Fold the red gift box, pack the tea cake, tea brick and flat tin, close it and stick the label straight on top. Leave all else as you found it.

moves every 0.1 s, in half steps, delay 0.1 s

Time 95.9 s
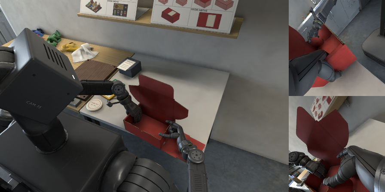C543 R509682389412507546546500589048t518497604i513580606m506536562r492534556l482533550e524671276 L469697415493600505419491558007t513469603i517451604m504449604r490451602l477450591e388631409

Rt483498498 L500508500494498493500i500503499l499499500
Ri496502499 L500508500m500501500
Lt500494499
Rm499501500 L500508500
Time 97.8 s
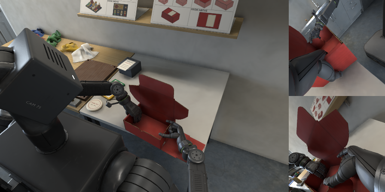C543 R509682389412507546546500589048t517498604i513582605m506536563r492534556l482533550e524671276 L469698415495600504419494558007t513470604i517452604m504450604r490451602l476449591e387631409

hold
Ri496502499
Rt481498497
Ri495501499m499500500
Ri495501499
hold
Rt481498497i496500499
Rm500501500
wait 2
Ri496501500
Rt480498497
Ri495500500m501500500
Lt501494498r500499500
Ri496500499 L500506500t500498499r500499500
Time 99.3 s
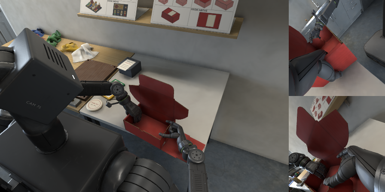C543 R509682389412507546546501589048t516498604i513580606m505537562r492534556l482533550e524671276 L469698415495600503419494558007t513470604i517452604m504450604r490451602l476449591e387631409

L500504500t500501500i500499500
Ri496502499 Lt500501500m500498500r500499500l500498500
L500502500t500502500i500497500m500497500r500498500l500497500
Ri496503499 L500490500t500502500i500497500m500497500r500497500l500497500
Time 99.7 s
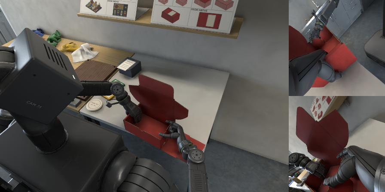C543 R509682389412507546546500589048t516498604i513580606m506537562r492534556l482533550e524671276 L469698415495600503419494558010t513472604i517451604m504448604r490450602l476447591e387631409

Rm500500501 L501478498t500503500i500496500m500497500r500497500l500497500
Ri496503498 L501476498t500503500r500496500l500497500
Rm499500501 Lt500503501i500497501m500498501r500495500l500496500
Ri496504498 Lt500503500i500497501m500498501
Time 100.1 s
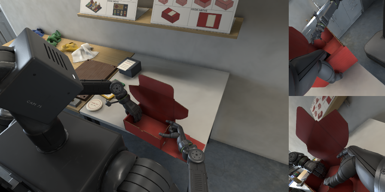C543 R509682389412507546546500589047t516498604i513580606m506537563r492534556l482533550e524671276 L469695414495600503418495558016t512475604i517447604m504446604r490446602l476444591e386631409

Li500497501
L502500501t500501500
hold
Ri495502499m500500499
hold
